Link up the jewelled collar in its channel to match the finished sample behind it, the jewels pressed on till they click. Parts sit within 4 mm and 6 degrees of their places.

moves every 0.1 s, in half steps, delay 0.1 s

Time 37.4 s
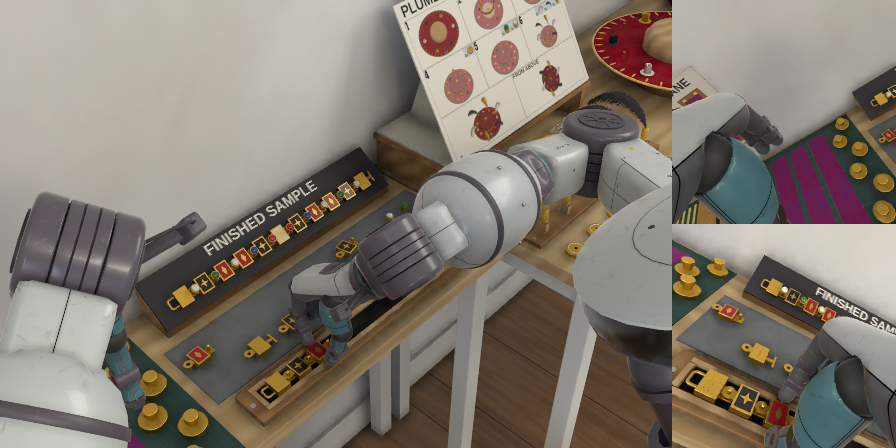C540 R485720442491599494432499573017t521530653i523582655m509555579e595683501 L431654380500600500573500432119t522514652i530370654m506370654e437656263

Rt500501500i500501500m500500507
R500494500t500502500i500498500m500500507
R500486500t500503500m500500503
R494474500m500500503
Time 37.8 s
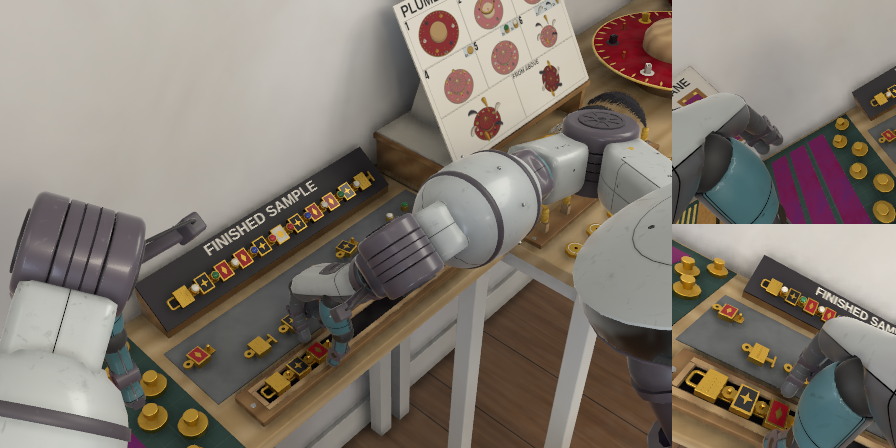C540 R485720442491599493432499573025t521526653i522589655m509555586e595682501 L431654380500600500573500432119t522514652i530370654m506370654e437656263

R484464500m500500503
R463464500501498498500m500500504
R435474503m500500502
R414486504498496499500m500500501
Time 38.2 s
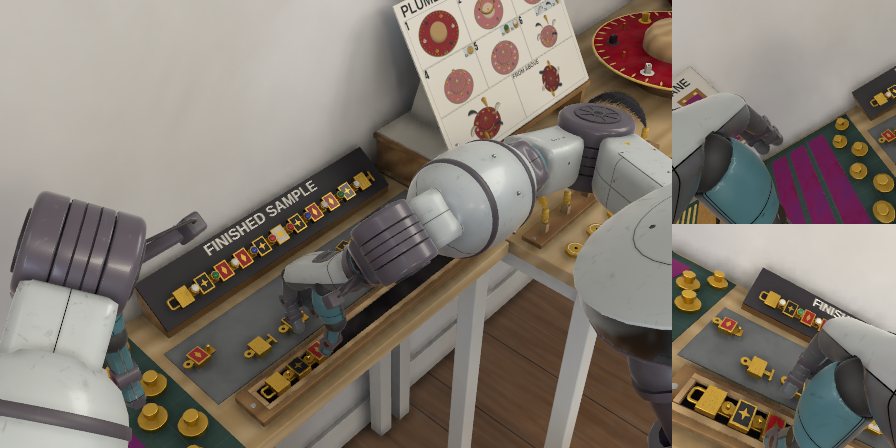C540 R481714442491599494431499573022t521529653i522588655m509555592e591679500 L431654380500600500573500432119t522514652i530370654m506370654e437656263

R402494503498496499500
R398498504500496500500
R394498503501496502500
R398504504501496502500
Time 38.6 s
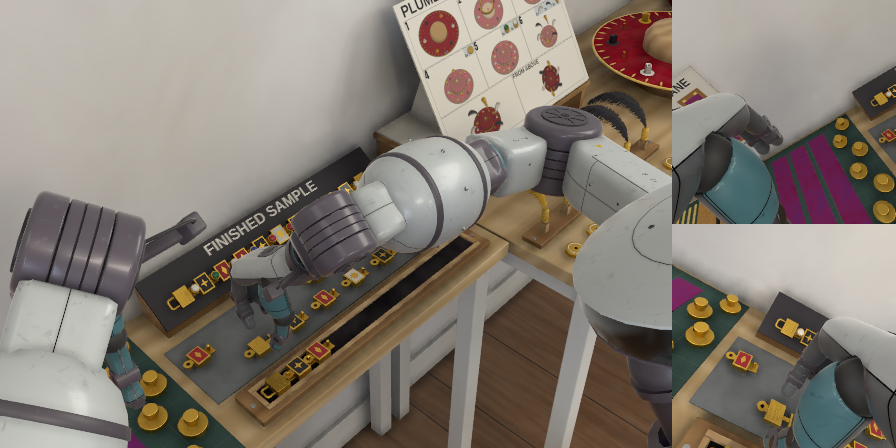C540 R462712442493599493429500571022t521529653i522588655m509555592e577677496 L431654380500600500573500432119t522514652i530370654m506370654e436656263

R404512503501496502500
R422520504499496502500
R448522503
R472518503
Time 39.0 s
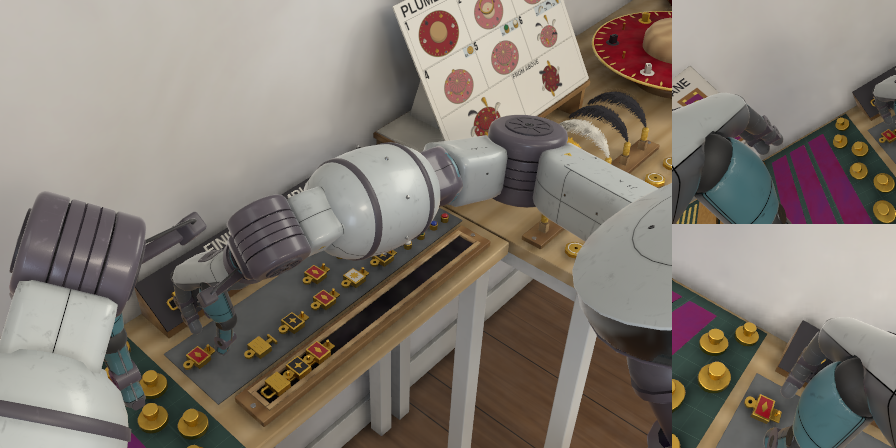C540 R445713442493600493428500569022t521529653i522588655m509555592e563677490 L431654380500600500573500432119t522514652i530370654m506370654e437656263

R489510501
R498502501501500502500
R500500500
hold
